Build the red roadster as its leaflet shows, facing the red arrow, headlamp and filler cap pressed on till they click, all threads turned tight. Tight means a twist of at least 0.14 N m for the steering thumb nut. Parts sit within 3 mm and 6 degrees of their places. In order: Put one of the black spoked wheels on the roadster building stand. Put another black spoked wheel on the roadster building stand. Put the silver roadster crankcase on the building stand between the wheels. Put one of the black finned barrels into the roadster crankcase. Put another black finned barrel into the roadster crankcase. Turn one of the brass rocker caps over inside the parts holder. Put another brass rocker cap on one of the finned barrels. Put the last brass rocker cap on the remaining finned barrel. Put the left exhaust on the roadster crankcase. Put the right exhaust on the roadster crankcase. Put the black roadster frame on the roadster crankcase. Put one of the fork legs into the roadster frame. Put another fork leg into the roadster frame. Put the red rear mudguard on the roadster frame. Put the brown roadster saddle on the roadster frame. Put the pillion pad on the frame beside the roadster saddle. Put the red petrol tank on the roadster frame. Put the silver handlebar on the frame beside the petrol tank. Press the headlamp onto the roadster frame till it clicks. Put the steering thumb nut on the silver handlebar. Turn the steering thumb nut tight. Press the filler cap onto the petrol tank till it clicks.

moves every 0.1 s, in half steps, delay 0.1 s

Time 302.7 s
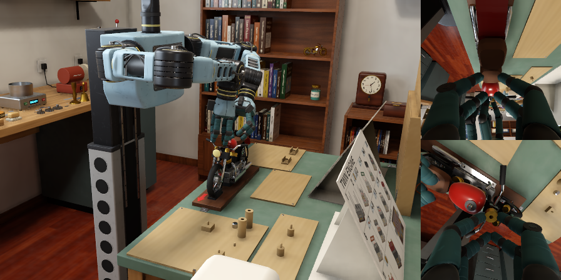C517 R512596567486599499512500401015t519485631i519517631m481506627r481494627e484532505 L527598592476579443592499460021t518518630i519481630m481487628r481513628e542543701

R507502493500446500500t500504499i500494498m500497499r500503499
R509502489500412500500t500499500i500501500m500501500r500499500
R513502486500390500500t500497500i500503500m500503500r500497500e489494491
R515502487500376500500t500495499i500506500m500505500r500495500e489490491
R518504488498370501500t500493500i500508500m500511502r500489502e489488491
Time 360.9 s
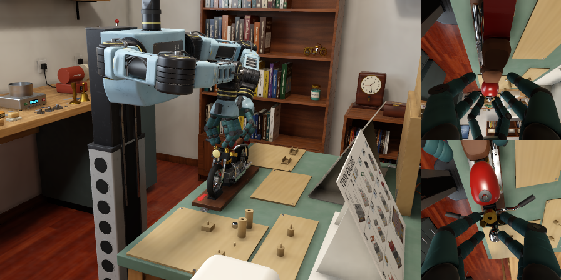C517 R514596563492599489583500444031t519476630i519523631m481521630r481480630e484535505 L527597592478579442593500464051t519535631i519468631m481471631r481529631e542541701

R505468487500490500500 L532482546520500494500t500498500i500501500m500499500
R506472469503478501500 L544496567531500488500r500501500
R508482438504460499500 L553506585539500486500
R511492410509444499500 L559510593545500484500
R513504389511430498500e385496429 L561512596546500483500
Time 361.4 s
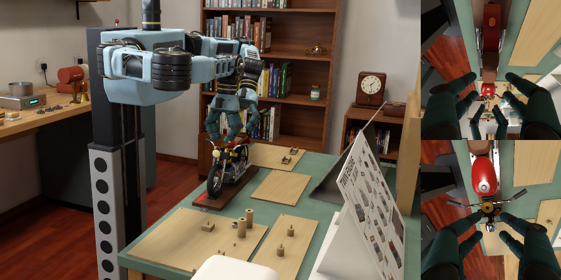C517 R514591559494599489588500452030t519477631i519523631m481523631r481477631e481532502 L532593601483587453593499464047t519531631i519469631m481470631r481530631e540538705

R514516379511422498500e377500431 L564512597548500482500e507478495
R513532382509420499500 L565514598548500482500
R513546392510420500500 L564514597548500482500
R512560402508418502500 L557514590545500484500
R513570406509418503500 L549516575539500486500
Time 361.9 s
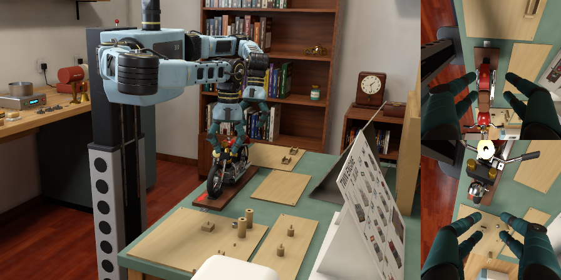C517 R516594537499600496600501501030t519477631i519523631m481523631r481477631e463533491 L544595620494598482593499464047t519531631i519469631m481470631r481531631e537534708

R511582410509416503500 L535524554528500491500
R512590412511416505500 L523532533
R511596414511416505500 L511530516
R510596420508422504500e481520496 L507520507
R509592436507436503500
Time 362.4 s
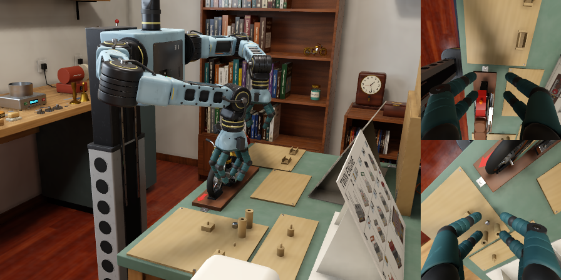C517 R518609519497600503584501554030t519477631i519523631m481523631r481477631e454539489 L550599631500600499593500464047t519531631i519469631m481470631r481531631e537535708

R507582454504454502500
R503572473
R504562488500488500500
R502544496
hold
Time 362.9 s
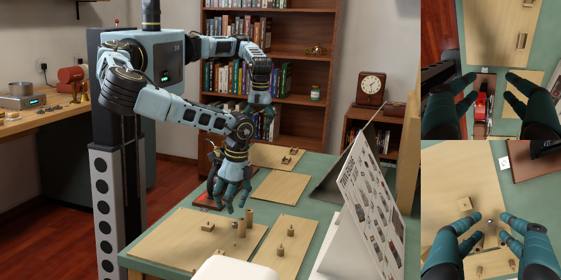C517 R519625510494600505564500577030t519477631i519523631m481523631r481477631e456543490 L550600631500600500593500464047t519531631i519469631m481470631r481531631e537535708

hold
hold
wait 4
R501500502
hold
hold
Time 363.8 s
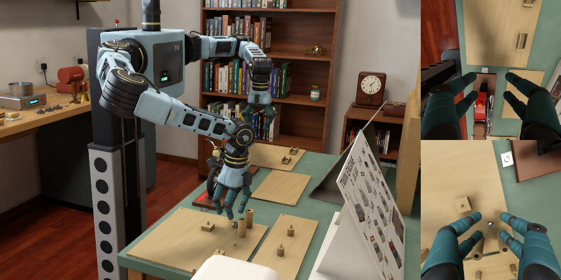C517 R519628510494600504563500577030t519477631i519523631m481523631r481477631e456544490 L550600631500600500593500464047t519531631i519469631m481470631r481531631e537535708

hold
hold
R502518503t500502499i500498500m500498499r500503499
R502532503500498500500
R501542504i500499500m500498500r500502500
R502544503t500501500r500501500
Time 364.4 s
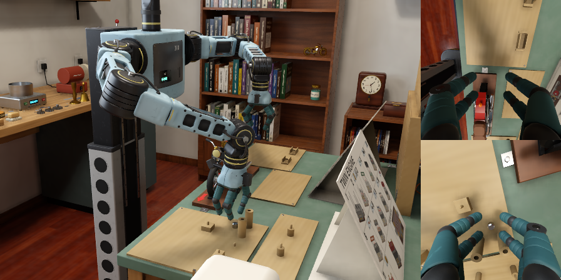C517 R519629510494600504563500578027t519479631i519522631m481522630r481479631e456544490 L550600631500600500593500464047t519531631i519469631m481470631r481531631e537535708

R502540503m500499500
R504532502t500501500i500499500m500499500r500501500
R501522502i500498500
R501512502m500498500r500502500
hold
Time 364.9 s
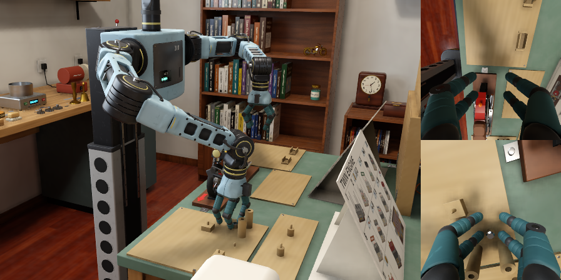C517 R519636510494600504563500578025t519480631i519521630m481520631r481480631e458547491 L550600631500600500593500464047t519531631i519469631m481470631r481531631e537535708

hold
R503506501500502500500t500504500i500495499m500494499r500506499
Rt500505499i500494498m500493498r500507498
R503504501500500500500i500493498m500493498r500507498
Rt500504499i500494499m500494499r500506499
